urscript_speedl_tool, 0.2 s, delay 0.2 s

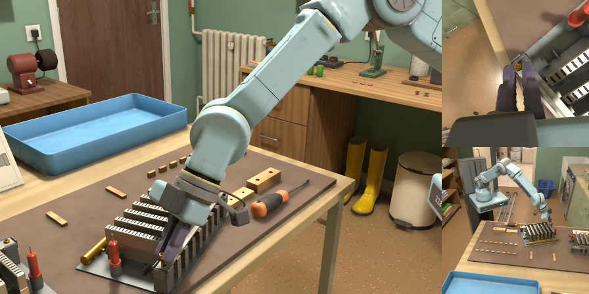R -74 393 524, -40 83 -39, -61 7 79, 7. Base. Camera 476, 0 40 92, 100 -1 0

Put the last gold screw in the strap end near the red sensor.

speedl(in_tool([-0.014, 0.001, 0.013, -0.05, 0.03, -0.04]), a=5)
rq_move(255)
set_base([0.000, 0.000, 0.00])
